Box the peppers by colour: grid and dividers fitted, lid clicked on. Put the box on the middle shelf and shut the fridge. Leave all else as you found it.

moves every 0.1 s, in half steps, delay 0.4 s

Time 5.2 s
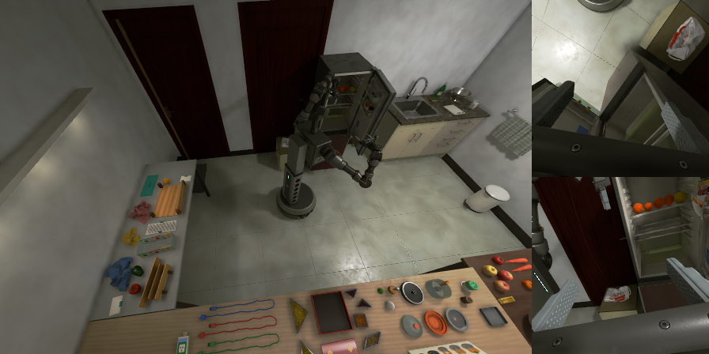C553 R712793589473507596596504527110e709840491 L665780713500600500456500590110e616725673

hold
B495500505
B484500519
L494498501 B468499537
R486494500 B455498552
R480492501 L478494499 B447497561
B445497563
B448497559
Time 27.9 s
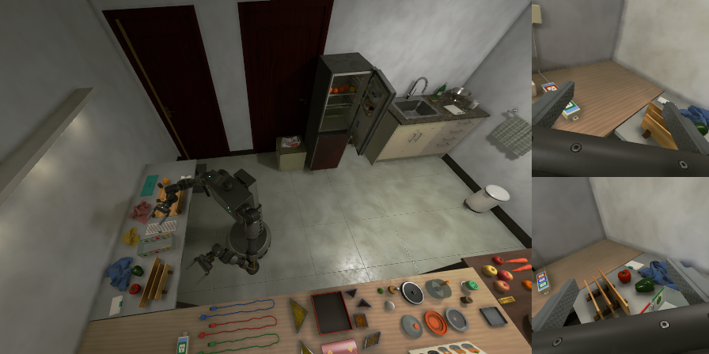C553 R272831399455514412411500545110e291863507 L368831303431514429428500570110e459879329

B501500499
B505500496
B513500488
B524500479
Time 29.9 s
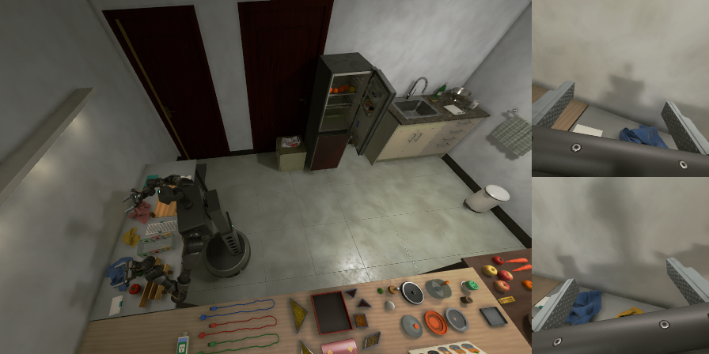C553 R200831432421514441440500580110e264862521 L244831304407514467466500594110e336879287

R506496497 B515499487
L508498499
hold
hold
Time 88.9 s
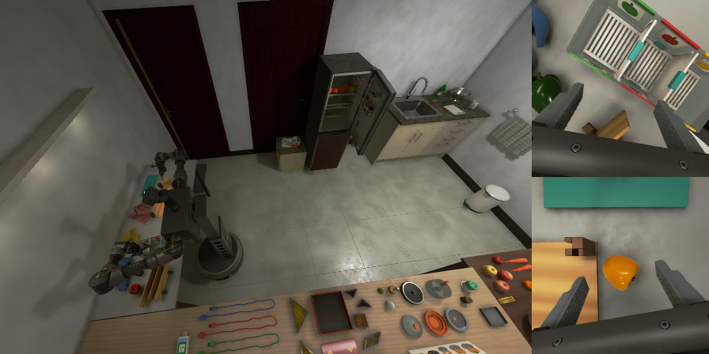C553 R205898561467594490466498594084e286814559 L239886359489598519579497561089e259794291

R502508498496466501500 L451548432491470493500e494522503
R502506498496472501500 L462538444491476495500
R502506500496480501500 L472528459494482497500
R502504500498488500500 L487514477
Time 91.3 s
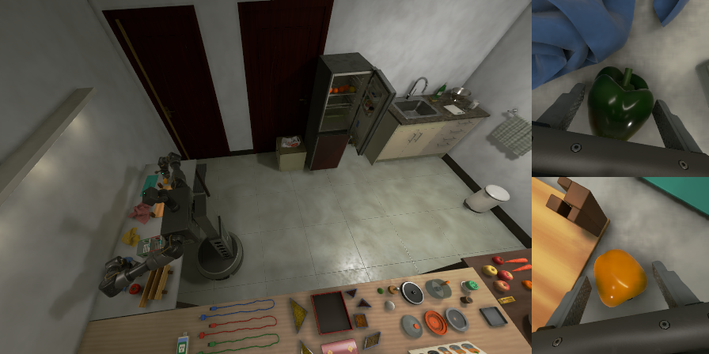C553 R205918560475593472425500566077e271819553 L219920330494600504545500589085e257816290

R500500500500500500497
hold
R500500500500500500497
L500500500500500500497
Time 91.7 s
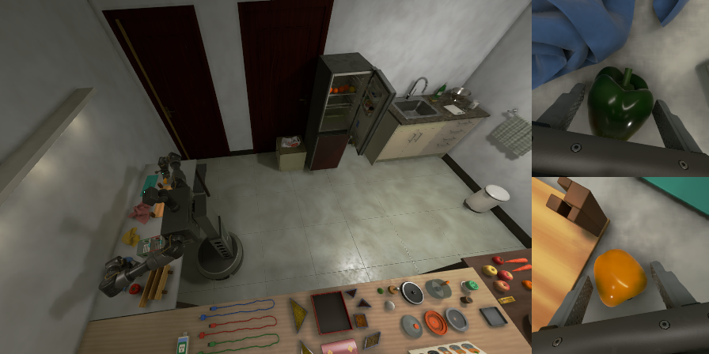C553 R205918560475593472425500566073e271819553 L219920330494600504545500589085e257816290

R502498500500500500497
L500500500500500500497
R500498500500500500497
L500500500500500500497
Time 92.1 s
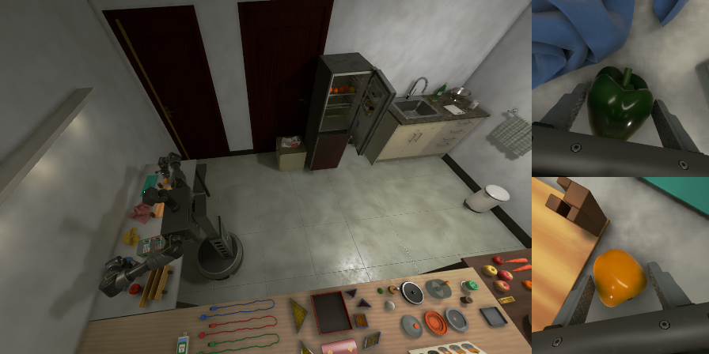C553 R205918560475593472425500566067e271819553 L219920330494600504545500589081e257816290

R500500498500500500497
L500500498500500500497
hold
R500500500500500500497 L502500500500500500497
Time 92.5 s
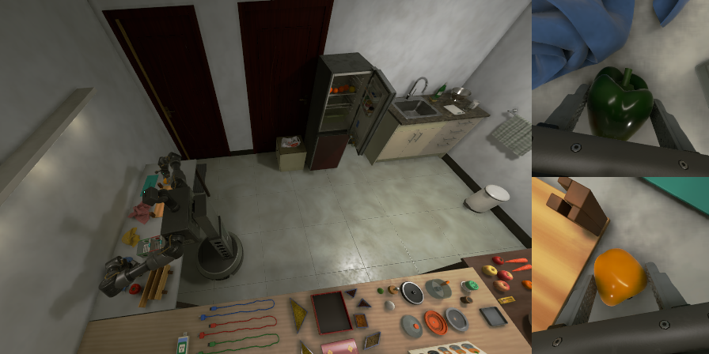C553 R205918560475593472425500566062e271819553 L219920330494600503545500589075e257816290

hold
hold
L500500500500500500497
hold
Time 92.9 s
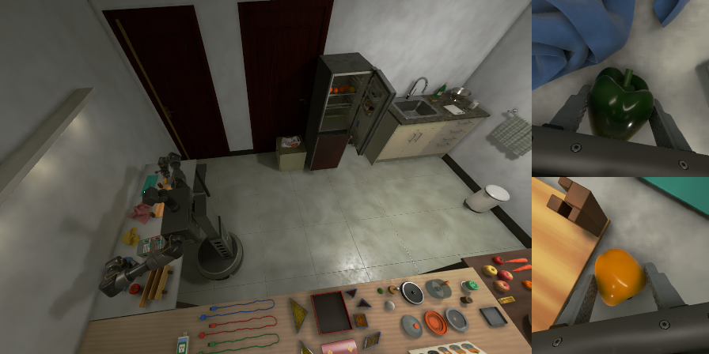C553 R205918560475593472425500566059e271819553 L219920330494600503545500589069e257816290

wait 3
L500474500
L500446500
L500418500
L500404502e509430491
L502400514e504426503
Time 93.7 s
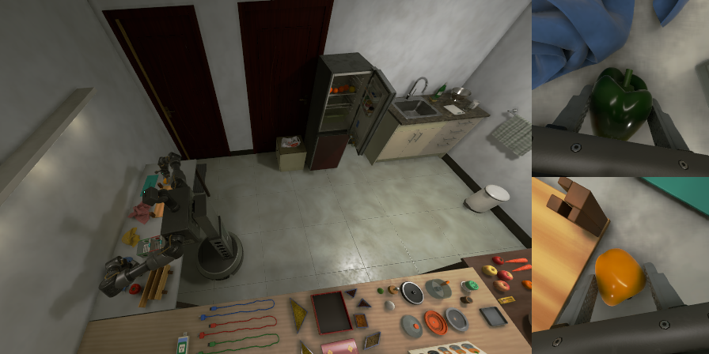C553 R205918560475593472425500566058e271819553 L219920330494600503545500589065e257816290

L504410534
L504432562500502500500
L507460584
L507478598500502498500
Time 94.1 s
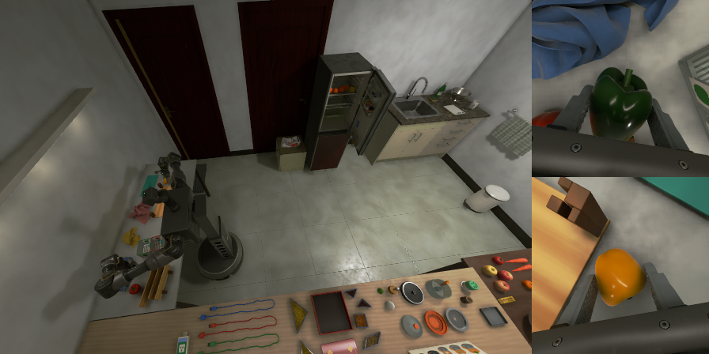C553 R205918560475593472425500566058e271819553 L219905330493600504545500589065e259805288

L507486600500504498500
L507490602
L509490600500502500500
L508492590500502500500
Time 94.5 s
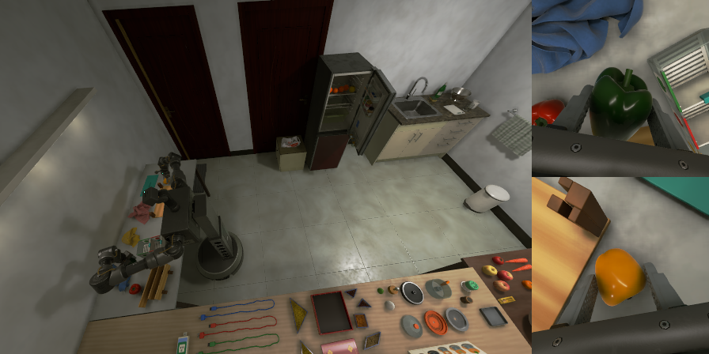C553 R205918560475593472425500566058e271819553 L219891340493600504545500589065e256796294

L506496576e484494563
L504512544500502500500
L502526518
L500520502
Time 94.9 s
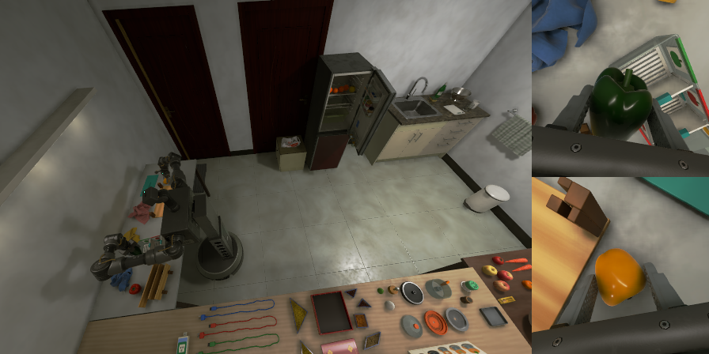C553 R205918560475593472425500566058e271819553 L221888361494600503547500588065e249795311

L500508498
hold
hold
hold
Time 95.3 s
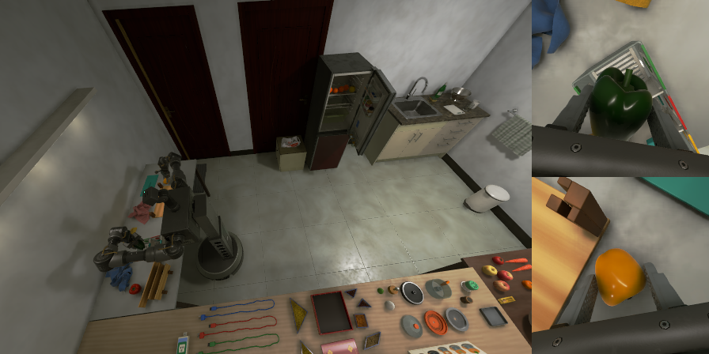C553 R205918560475593472425500566058e271819553 L222890374494600503548500588065e247796320

hold
L502504498500504502500
L506514497502508502500
L506524497502508500500
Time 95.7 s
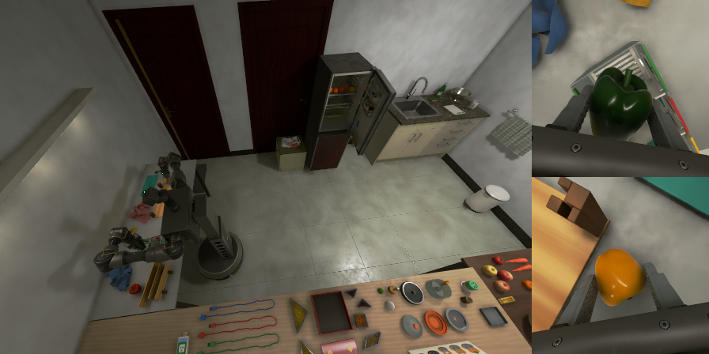C553 R205918560475593472425500566058e271819553 L222891374494600503548500588065e246797320

L504528497500506500500
L500530498
L500530500
L500530500
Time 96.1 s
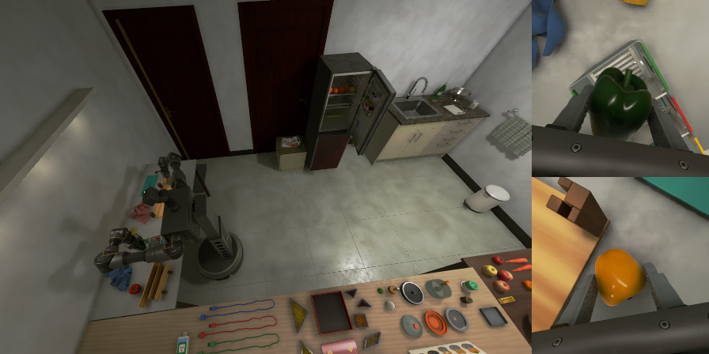C553 R205918560475593472425500566058e271819553 L222893374493600504551500586065e246798319

L502530500
L500530500
L500530500
L500530500
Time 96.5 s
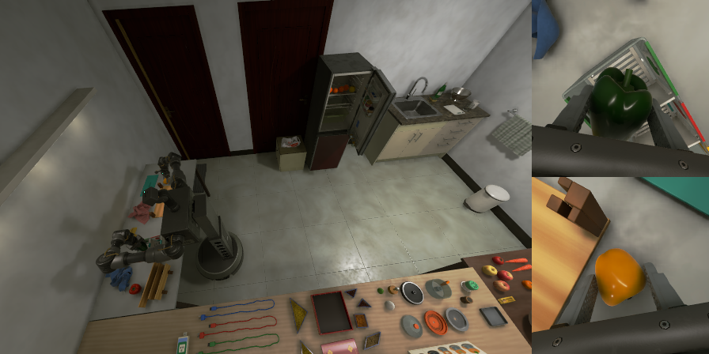C553 R205918560475593472425500566058e271819553 L222900374493600504553500585065e246803320

L500530500
L502532500
L502530498
L502530500
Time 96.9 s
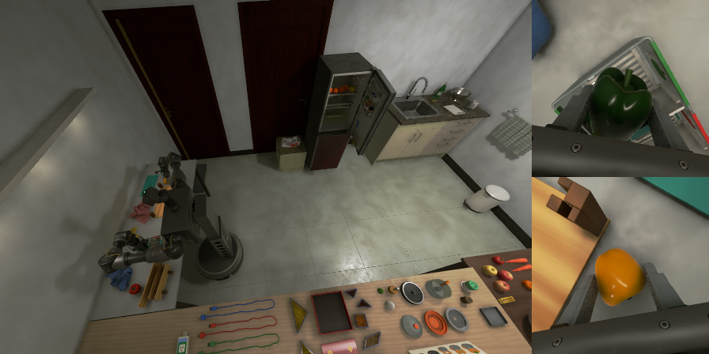C553 R205918560475593472425500566058e271819553 L222907374493600504553500585065e245808320

L500530500
L500524500
hold
hold
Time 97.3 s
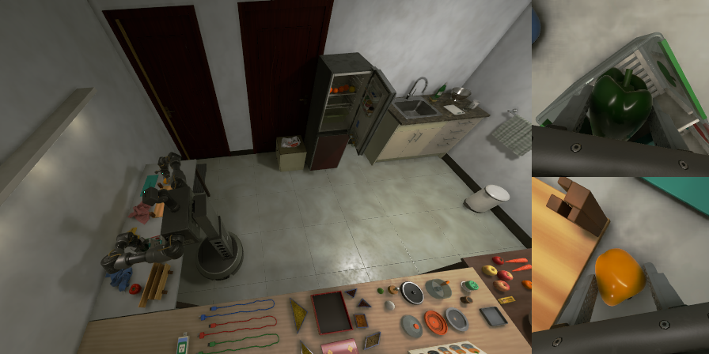C553 R205918560475593472425500566058e271819553 L222913374494600504553500585065e245813321

hold
L500498500500500500507
hold
hold
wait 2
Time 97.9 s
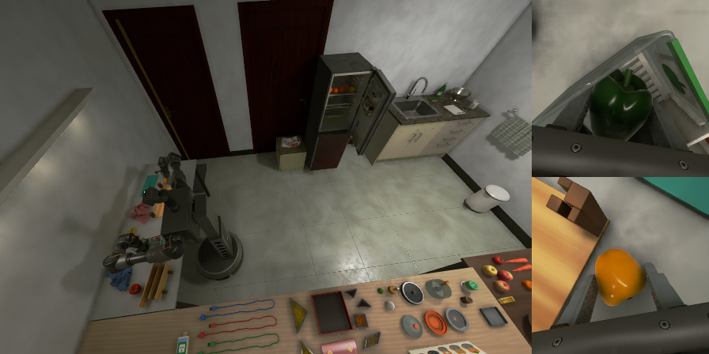C553 R205918560475593472425500566058e271819553 L222917374493600504553500585065e245817322

hold
hold
hold
hold
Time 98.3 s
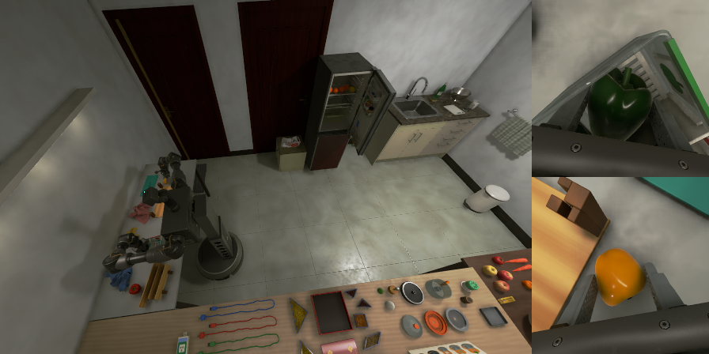C553 R205918560475593472425500566058e271819553 L222917374494600504553500585072e245817322

R500470500 L500488500
R500438500 L500478500
R500408500 L500468498
R505396495 L504464497
R509398475500494500500 L502462500
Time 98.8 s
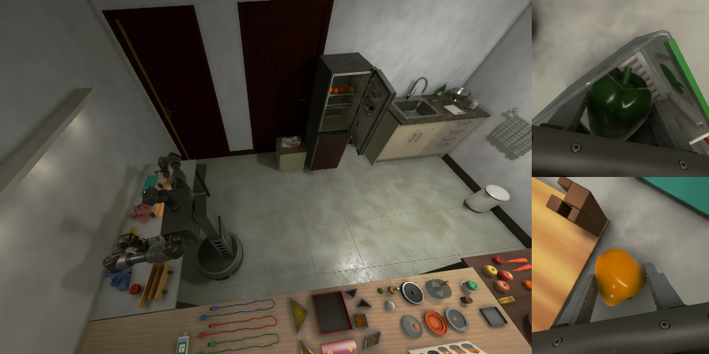C553 R205918560476593472425500566058e271819553 L222917374494600504553500585072e245817322

R516412452500484500500 L500460500
R526446424500476500500 L500462500
R533476401500468498500 L500460500
R538494392500464498500 L502460498
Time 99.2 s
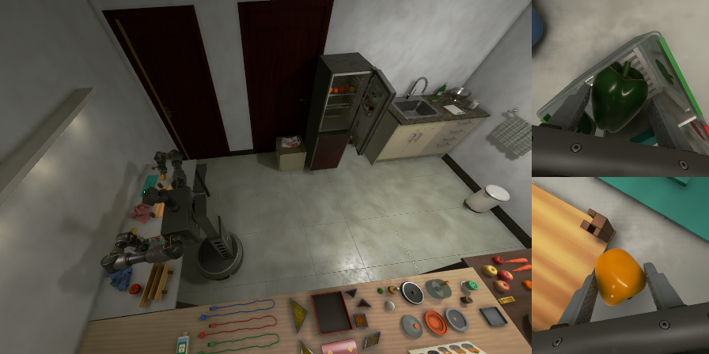C553 R205901560475593472425500567058e277814556 L222912374493600504553500585072e245813321

R536496390498462500500 L499462494500500500518
R538498392498460500500 L502470484500498500500
R539498394498460500500 L504478471500496500500
R537498396500462498500 L505490459500496500500
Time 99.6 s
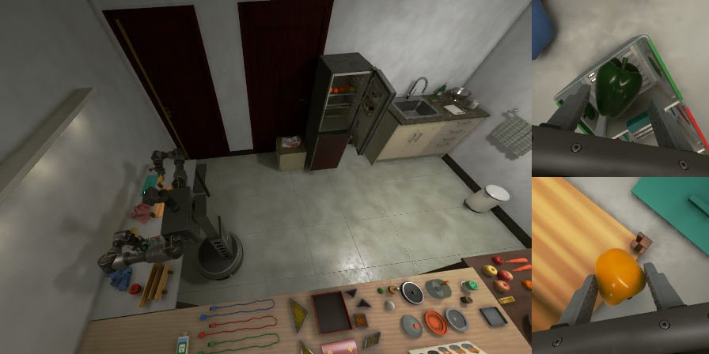C553 R211889545480593469416500554058e284813558 L222903374493600504553500585072e245807320

R535496401500462498500 L506498453500496498500
R534496403498460498500 L503502449500494498500
R534498405498460498500e464488489 L506502451500494500500
R534498407498462500500 L506502451500494500500
